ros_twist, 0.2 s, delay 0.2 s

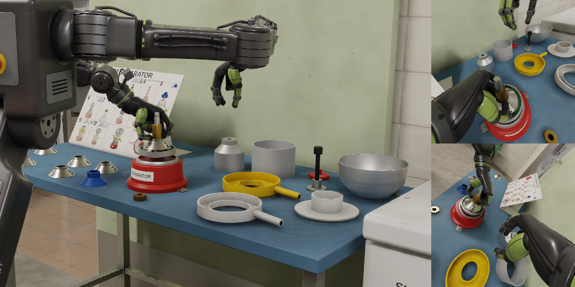R 497 -380 238, -1 0 -100, 50 87 0, 38, tips 15 20 124, 24 74 125, 6 73 125, -10 40 66, -21 39 59. L 448 -196 127, -28 -37 -89, -79 62 0, 18, tips 17 -24 107, 17 -68 108, 6 -45 65, -10 -42 58, -22 -41 53. Base. Camera -1216 -840 524, 94 27 -22, 28 -96 1

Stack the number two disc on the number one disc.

right_twist: {linear: {x: 0.000, y: 0.000, z: 0.000}, angular: {x: 0.00, y: 0.00, z: 0.00}}
right_gripper: {position: 0.038}
right_thumb: {thumb_x: 0.000, thumb_y: 0.000, thumb_z: 0.000}
right_index: {index_x: 0.000, index_y: 0.000, index_z: 0.000}
right_middle: {middle_x: 0.000, middle_y: 0.000, middle_z: 0.000}
right_ring: {ring_x: 0.000, ring_y: 0.000, ring_z: 0.000}
right_little: {little_x: 0.000, little_y: 0.000, little_z: 0.000}
left_twist: {linear: {x: 0.004, y: 0.000, z: 0.005}, angular: {x: 0.00, y: 0.00, z: 0.00}}
left_gripper: {position: 0.014}
left_thumb: {thumb_x: 0.000, thumb_y: 0.000, thumb_z: 0.000}
left_index: {index_x: -0.004, index_y: -0.016, index_z: 0.005}
left_middle: {middle_x: 0.000, middle_y: 0.000, middle_z: 0.000}
left_ring: {ring_x: 0.000, ring_y: 0.000, ring_z: 0.000}
left_little: {little_x: 0.000, little_y: 0.000, little_z: 0.000}
cmd_vel: {linear: {x: 0.000, y: 0.000}, angular: {z: 0.00}}
